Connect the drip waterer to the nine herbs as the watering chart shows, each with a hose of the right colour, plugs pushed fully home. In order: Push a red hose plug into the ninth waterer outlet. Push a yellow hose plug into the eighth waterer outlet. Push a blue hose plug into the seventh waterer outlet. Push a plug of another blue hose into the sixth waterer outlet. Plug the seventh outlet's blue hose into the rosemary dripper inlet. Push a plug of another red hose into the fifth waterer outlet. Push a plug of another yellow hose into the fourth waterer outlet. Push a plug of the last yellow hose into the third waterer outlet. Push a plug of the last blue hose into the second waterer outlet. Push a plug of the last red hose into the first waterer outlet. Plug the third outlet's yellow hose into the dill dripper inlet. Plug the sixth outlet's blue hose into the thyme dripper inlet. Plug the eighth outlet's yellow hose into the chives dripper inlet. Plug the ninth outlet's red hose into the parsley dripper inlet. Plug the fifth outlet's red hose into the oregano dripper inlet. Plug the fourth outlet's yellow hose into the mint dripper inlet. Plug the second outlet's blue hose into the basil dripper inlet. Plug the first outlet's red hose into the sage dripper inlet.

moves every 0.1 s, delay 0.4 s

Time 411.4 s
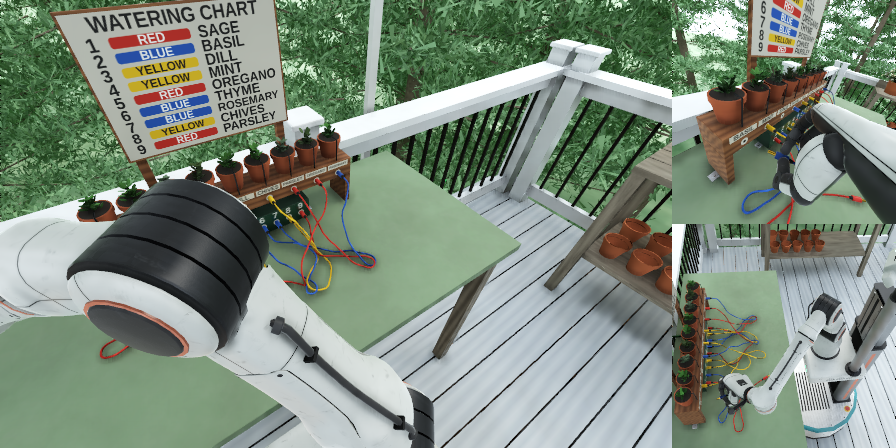C544 R386642354476590535560485579000t524552654i527578657m509564589r485561579l468559572e477545284 E467544

R500503502
Rt502520489i504479486m500500499
Rt501516492i503483489m500501498r500501499l500500499
Rt501512494i503487491m500501497r500501498l500501498
Rt501509496i503489493m500501499
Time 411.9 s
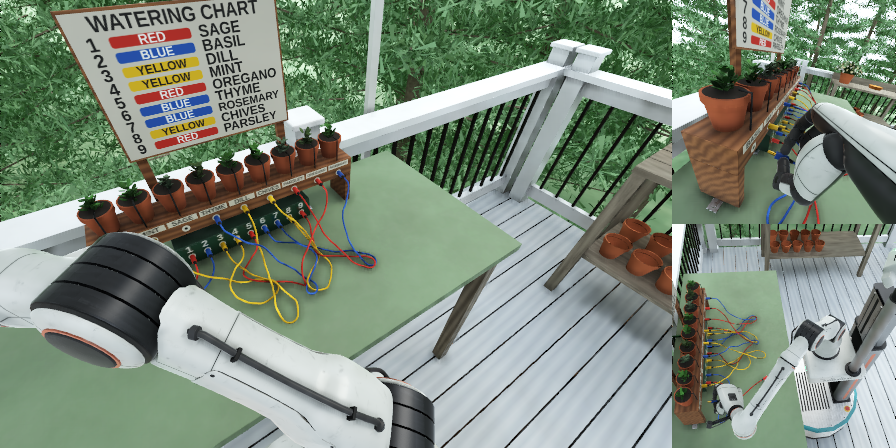C544 R379650362491587548581478554000t523552654i527578657m509564589r485561579l468559572e455564289 E467544

R500499503498502499500m500500501r499500500l501500500
R498500507495504497500i500490494r500500501
R496501509493504496500t500510495i500489493m500499501l501499501
R496501509493504496500r500500501
R496500509t501513494i502486491
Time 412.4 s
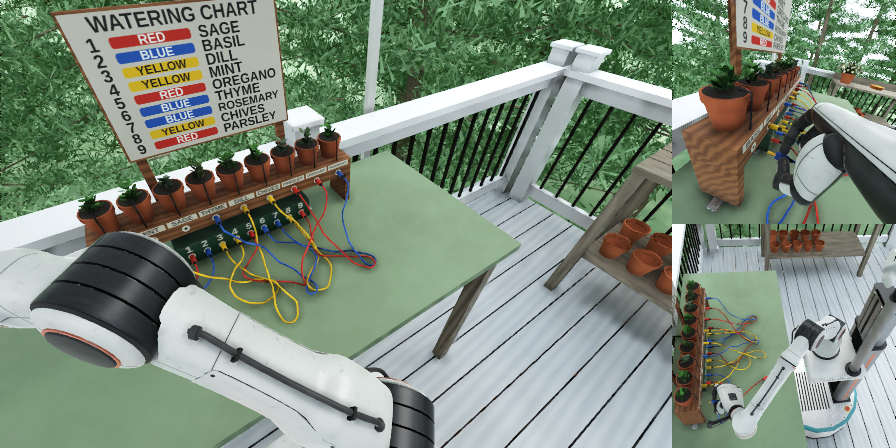C544 R379650362491587548581478554000t523551655i528578657m509565587r486562577l468560570e455564289 E467544

R496500509t502515493i503484490l501500501
R497499507t503517492i504482488
R498499505t502514494i502485491r500500499l501500500
R499498503t500509496i499490494m500500499
R499496502t501509496
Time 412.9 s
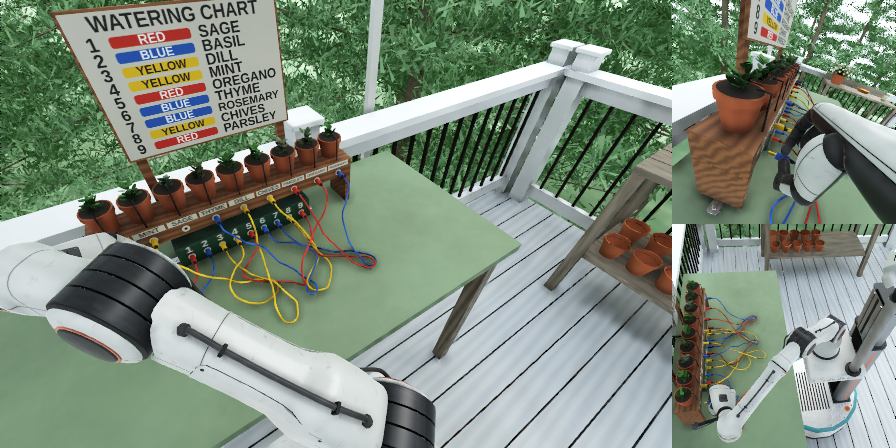C544 R377651366500592539583478551000t522551654i526578657m509564588r486562579l468559572e450573294 E467544

R499496502i501490493m500500501
R499497503i502489493m500500501
R499497503
R499497503t502510495i503488492
R499498503t502513494i503486491r500500501
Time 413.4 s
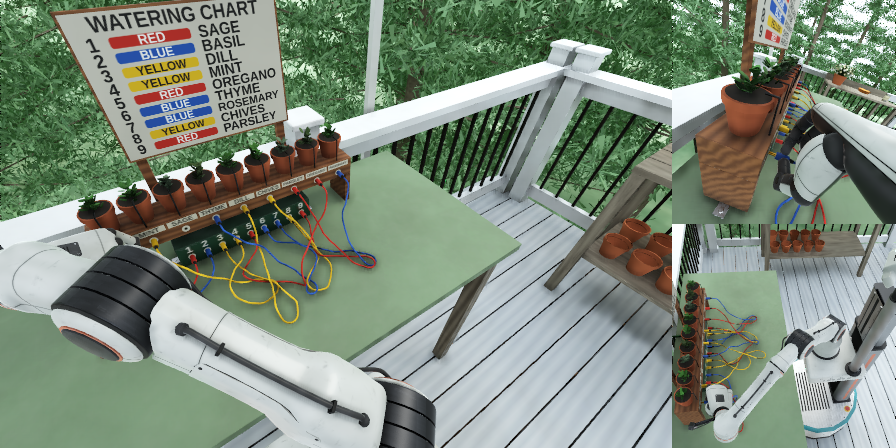C544 R375651369499592540583479551000t522551654i526578657m509564588r486561579l469559572e448575295 E467544

R498498504t502515493i503484489
Rt503517492i503482488
Rt504519490i504480486
Rt504521489i503478485
Rt504520490i504479486r500500499
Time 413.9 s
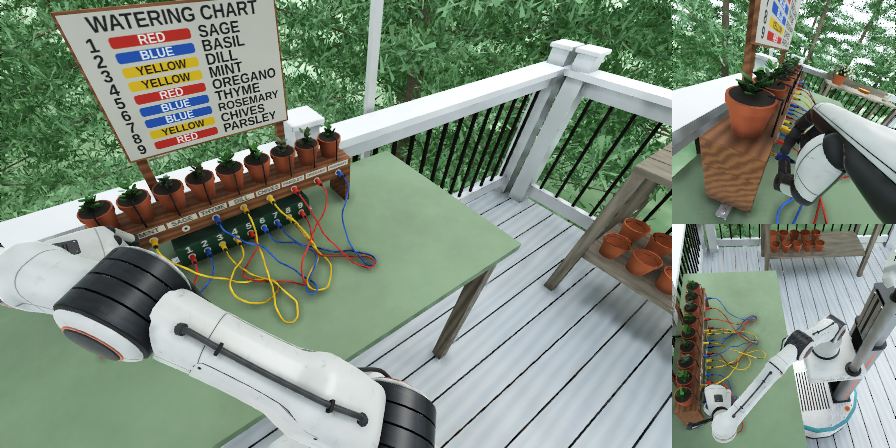C544 R374650370499592539583479551000t522551654i527578657m509564589r486561579l469559572e447576296 E467544

R502499501500500500500t504518491i504481487
R501498500t501508497i501491495
Rt499500500i499500500r500500501
Rt500499500i499501500
Rt500498500i500502500
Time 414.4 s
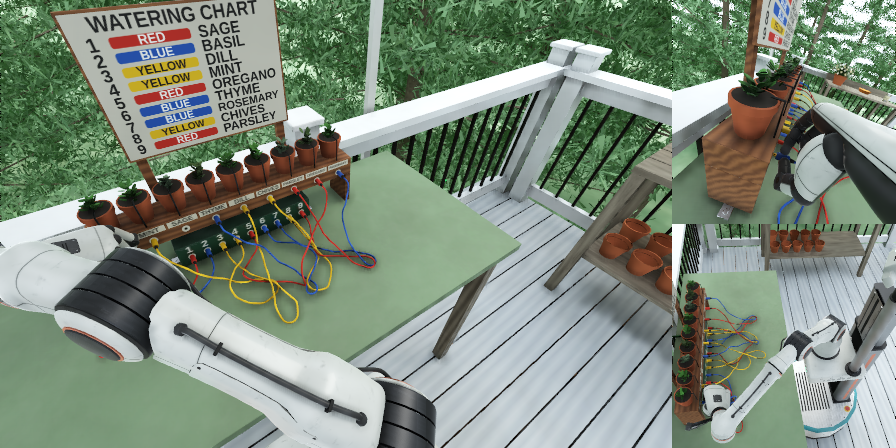C544 R374650370499592540583479551000t522552654i527578657m509564589r486561579l469559572e447577296 E467544

R503500497501499501500t500497500i500502500
R506500493503498502500t500496500i499504500
R508500491504498503500t501496500i499505499m500498507r499500504l501498505
R508499490504498503500t502499500m500497510r500497508l500498504
R507500491504497502500t503501500i500502500m500499512r500498505l501498507
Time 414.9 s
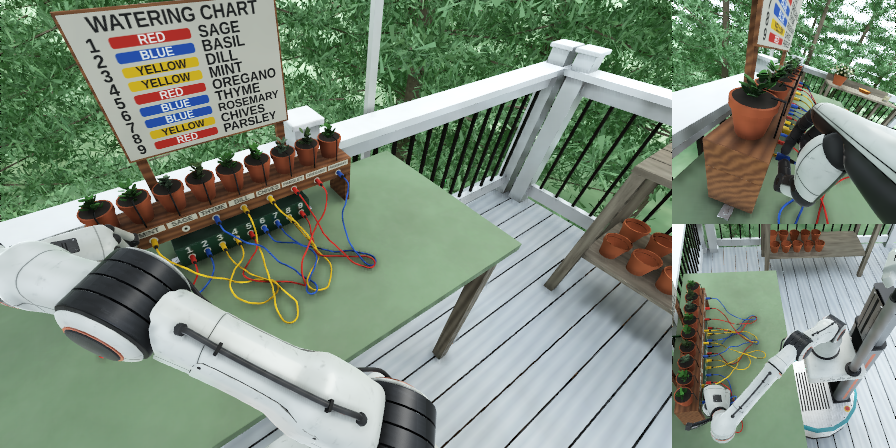C544 R374650370499592540583479551001t521550654i526580657m509564589r486561580l469559572e447577296 E467544

R507499492504497502500t502501500m500500505r500498507l501499504
R506499494503499502500m499500503r500498506
R504499497501500501500m499500503l500500502
Rr500500503l500500502
Rm500501503r500500502l500500502
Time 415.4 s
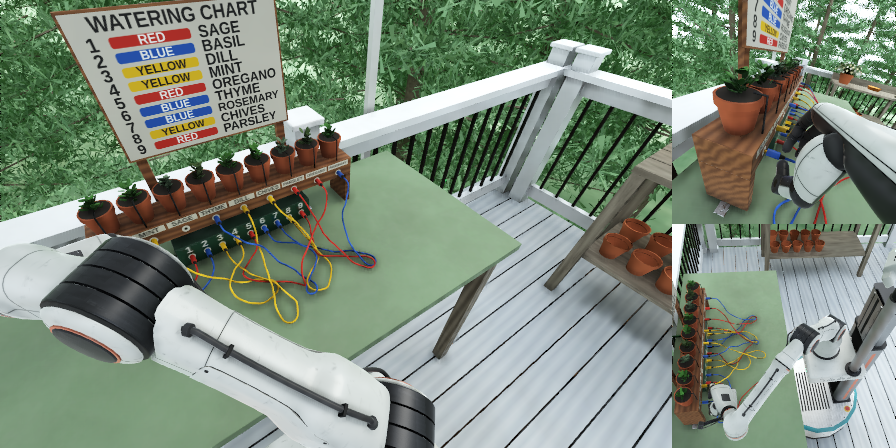C544 R376651367493589546582479554005t523547654i525586656m509561599r486559587l469557577e452569292 E467544

Rt500501500i500498500l501499504
Rt500505500i500495500l501499503
Ri500495500m500500501
Rt500504500i500494499
Rt500503500i501494499
